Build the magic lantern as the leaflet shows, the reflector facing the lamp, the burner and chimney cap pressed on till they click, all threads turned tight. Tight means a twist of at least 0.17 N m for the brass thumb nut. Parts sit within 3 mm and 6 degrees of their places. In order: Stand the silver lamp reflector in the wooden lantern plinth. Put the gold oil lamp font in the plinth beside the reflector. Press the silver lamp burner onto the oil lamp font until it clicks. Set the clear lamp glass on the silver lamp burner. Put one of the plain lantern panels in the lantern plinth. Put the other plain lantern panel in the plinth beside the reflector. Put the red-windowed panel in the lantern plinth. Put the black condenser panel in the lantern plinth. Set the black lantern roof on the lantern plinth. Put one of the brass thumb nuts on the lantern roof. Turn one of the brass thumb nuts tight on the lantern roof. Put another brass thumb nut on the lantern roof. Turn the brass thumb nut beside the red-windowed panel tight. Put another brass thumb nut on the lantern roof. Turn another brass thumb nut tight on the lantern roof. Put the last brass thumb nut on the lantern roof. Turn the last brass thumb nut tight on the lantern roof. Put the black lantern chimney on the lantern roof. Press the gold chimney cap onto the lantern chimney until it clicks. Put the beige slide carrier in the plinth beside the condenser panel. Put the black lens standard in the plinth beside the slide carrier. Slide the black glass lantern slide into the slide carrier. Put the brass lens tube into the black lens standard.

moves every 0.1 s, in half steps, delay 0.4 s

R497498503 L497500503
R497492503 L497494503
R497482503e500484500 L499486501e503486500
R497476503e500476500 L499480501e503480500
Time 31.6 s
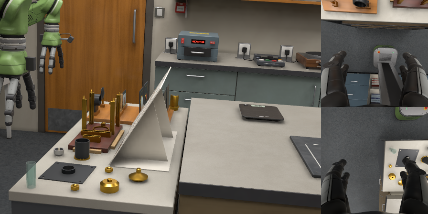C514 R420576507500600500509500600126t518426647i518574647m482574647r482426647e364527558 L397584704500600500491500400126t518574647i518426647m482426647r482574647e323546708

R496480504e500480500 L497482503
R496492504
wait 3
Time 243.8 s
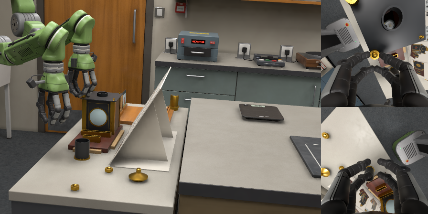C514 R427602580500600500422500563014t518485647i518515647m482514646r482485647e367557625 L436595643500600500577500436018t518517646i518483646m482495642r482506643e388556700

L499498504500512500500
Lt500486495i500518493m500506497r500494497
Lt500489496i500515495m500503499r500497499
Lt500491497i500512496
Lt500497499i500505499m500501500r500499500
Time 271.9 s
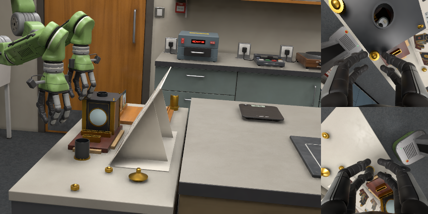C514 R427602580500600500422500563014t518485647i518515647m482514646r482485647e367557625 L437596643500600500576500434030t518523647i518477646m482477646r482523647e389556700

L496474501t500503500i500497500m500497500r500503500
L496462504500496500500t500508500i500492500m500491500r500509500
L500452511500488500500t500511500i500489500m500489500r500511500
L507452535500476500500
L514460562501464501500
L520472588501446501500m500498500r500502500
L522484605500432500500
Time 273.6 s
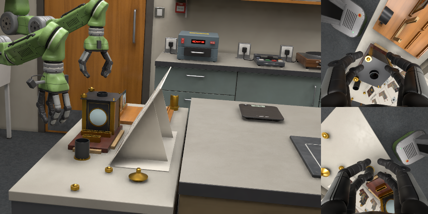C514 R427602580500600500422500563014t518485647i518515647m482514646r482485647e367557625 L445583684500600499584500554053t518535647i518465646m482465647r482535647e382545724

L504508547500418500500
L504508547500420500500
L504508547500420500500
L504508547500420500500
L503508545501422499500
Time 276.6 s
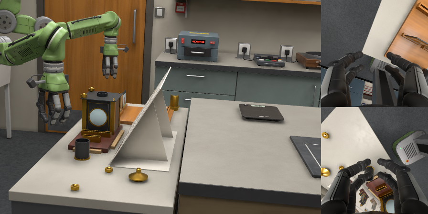C514 R427602580500600500422500563014t518485647i518515647m482514646r482485647e367557625 L448601780500600499537499407053t518535647i518465646m482465647r482535647e378547751

L499500499500500500500
hold
hold
B502494500
B505485500
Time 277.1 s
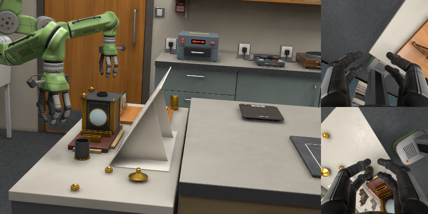C514 R427602580500600500422500563014t518485647i518515647m482514646r482485647e367557625 L446602786500600500546500411053t518535647i518465646m482465647r482535647e378547752

B508474501
B511464501
B514455500
B517449500
B518445501
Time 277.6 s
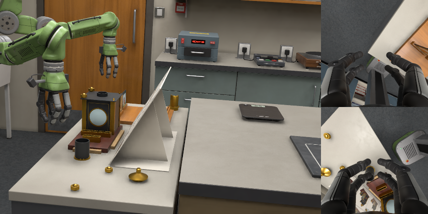C514 R428601577500600499422501563014t518485647i518515647m482514646r482485647e368557619 L447602783500600499546499411053t518535647i518465646m482465647r482535647e379547745

B519442501
B519442500
B518443500
B517447501
B515452501
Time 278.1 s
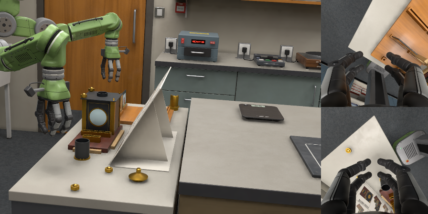C514 R434602548500600500422500563014t518485647i518515647m482514646r482485647e375557590 L453602754500600500547500412053t518535647i518465646m482465647r482535647e385547717

B513459500
B510468500
B507479500
B504489500
hold
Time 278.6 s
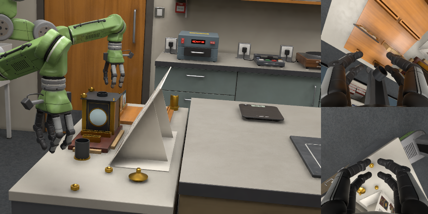C514 R441602518500600500422500563014t518485647i518515647m482514646r482485647e381557561 L459601724500600500547500412053t518535647i518465646m482465647r482535647e391547688

hold
hold
hold
hold
R504504507
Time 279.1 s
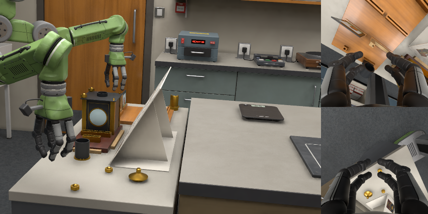C514 R443602511500600500422500563014t518485647i518515647m482514646r482485647e383557556 L461602717500600500547500412053t518535647i518465646m482465647r482535647e393547682

R510506524500498500500
R521510550500494500500
R532514572500486500500
R542518593500472500500
R551520608500460500500
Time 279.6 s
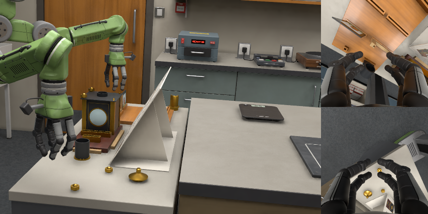C514 R444602513500600500422500562014t518485647i518515647m482514646r482485647e383558556 L461602716500600500547500412053t518535647i518465646m482465647r482535647e393547682

R555524612501450499500
R555528612501444499500
R553542608501452499500
R549554601501466499500
R541556584501482499500
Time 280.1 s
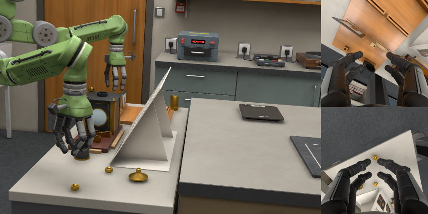C514 R455607536500600499409500541014t518485647i518515647m482514646r482485647e386561563 L461602717500600500547500412053t518535647i518465646m482465647r482535647e393547682

R531554562503492497500
R520540540503498497500
R510524521
R503510508
R500502500
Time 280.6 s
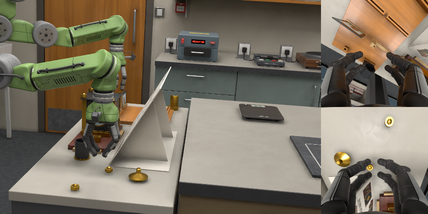C514 R469622564499600499400499509014t518485647i518515647m482515646r482485647e393565569 L461602717500600500547500412053t518535647i518465646m482465647r482535647e393547682

hold
hold
hold
hold
hold
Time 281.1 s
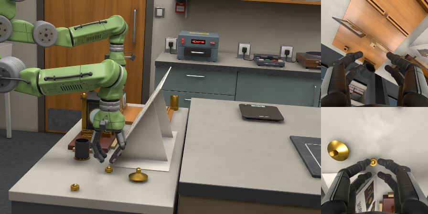C514 R471625567500600500400500509014t518485647i518515647m482515646r482485647e394566570 L461602717500600500547500412053t518535647i518465646m482465647r482535647e393547682

R497500497
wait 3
R499506499
R500514497
R503526497
R503534497
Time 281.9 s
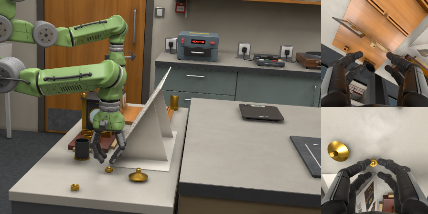C514 R471625566500600500400500509014t518485647i518515647m482515646r482485647e394567570 L461602717500600500547500412053t518535647i518465646m482465647r482535647e393547682

R500530497
R499520499
R497508500
hold
hold
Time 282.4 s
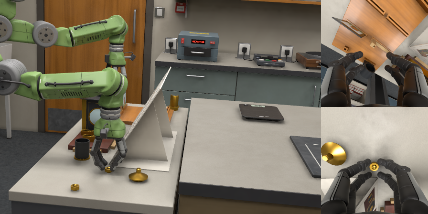C514 R472633566500600500400500509014t518485647i518515647m482515646r482485647e395568570 L461602717500600500547500412053t518535647i518465646m482465647r482535647e393547682

Rt500503500i500497500m500497500r500503500
Rt500505500i500495500m500495500r500505500
Rt500505500i500495500m500495500r500505500
Rt500505500i500495500m500495500r500505500
Rt500505500i500495500m500495500r500505500
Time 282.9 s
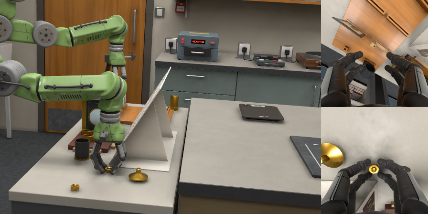C514 R472634566500600500400500509013t518486647i518514647m482514647r482486647e395569570 L461602717500600500547500412053t518535647i518465646m482465647r482535647e393547682

Rt500505500i500495500m500495500r500505500
Rt500504498i500494497m500494497r500506497
Rt500516491i500477487m500477487r500523487
Rt500527483i500463474m500464474r500537474
Rt500530479i500459468m500459468r500541468
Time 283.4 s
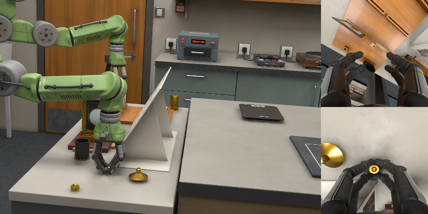C514 R472634566500600500400500509000t518493647i518507647m482507647r482493647e395569570 L461602717500600500547500412053t518535647i518465646m482465647r482535647e393547682

hold
R499496499t500529480m500460469 Lt500503500i500497500m500497500r500503500
R499488499 L499498501500508500500t500508500i500491500m500491500r500509500
R497476500 L499496504501516499500t500513500i500486500m500486500r500514500e504510504
R493456501500496500500 L500494508500530497500t500516500i500483500m500483500r500517500
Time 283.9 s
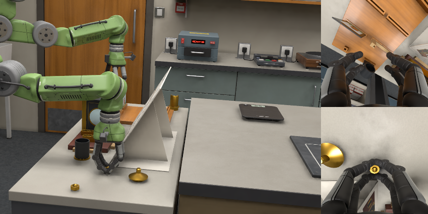C514 R472634566500600500400500509000t518496645i518505645m482504645r482495645e395569570 L461602717500600500547500412053t518535647i518465646m482465647r482535647e393547682

R487436504500492500500 L501492510500548497500
R479424518500484500500e487470507 L501492513503564497500
R470424538499474501500e483468511 L501492513504574496500e504518504
R472428565500460503500 L501494510504578496500
R479434586501448501500 L500496508504580496500
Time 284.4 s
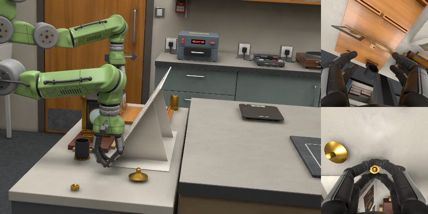C514 R471624566501600500400501506000t518496645i518505646m482504645r482495645e393567570 L462601718501600500524500403089t518553647i518448647m482448647r482552647e393549683

R490438598501436501500 L501494510504580496500
R497446599500426503500 L501496507506580497500
R504454592499422501500 L501494507507582496500
R505460585501420501500 L500494506508582497500
R507464578503420500500 L499494504508582497500e503522503
